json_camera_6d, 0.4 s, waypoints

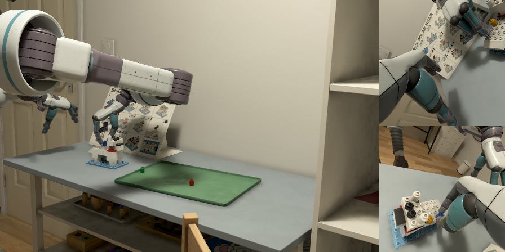R -352 58 2039, -5 98 19, -97 0 -26, 1, tips 22 43 153, 24 73 154, 9 56 79. L -551 -8 2091, -13 76 63, -76 34 -56, 119, tips 22 14 152, 30 -130 154, 6 -130 154. Camera 567, 3 -98 -20
{"right": {"position": [-0.352, 0.058, 2.039], "rotation": [0.254, 0.198, -0.947, -0.966, 0.000, -0.259], "gripper": 0.001, "thumb": [0.022, 0.043, 0.153], "index": [0.024, 0.073, 0.154], "middle": [0.009, 0.056, 0.079]}, "left": {"position": [-0.551, -0.008, 2.091], "rotation": [0.642, 0.551, -0.533, -0.756, 0.340, -0.560], "gripper": 0.119, "thumb": [0.022, 0.014, 0.152], "index": [0.030, -0.130, 0.154], "middle": [0.006, -0.130, 0.154]}}

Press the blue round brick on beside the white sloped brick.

{"right": {"position": [-0.352, 0.068, 2.041], "rotation": [0.254, 0.198, -0.947, -0.966, 0.000, -0.259], "gripper": 0.000, "thumb": [0.024, 0.055, 0.149], "index": [0.026, 0.062, 0.150], "middle": [0.009, 0.056, 0.079]}, "left": {"position": [-0.551, -0.008, 2.091], "rotation": [0.642, 0.551, -0.533, -0.756, 0.340, -0.560], "gripper": 0.119, "thumb": [0.022, 0.014, 0.152], "index": [0.030, -0.130, 0.154], "middle": [0.006, -0.130, 0.154]}}
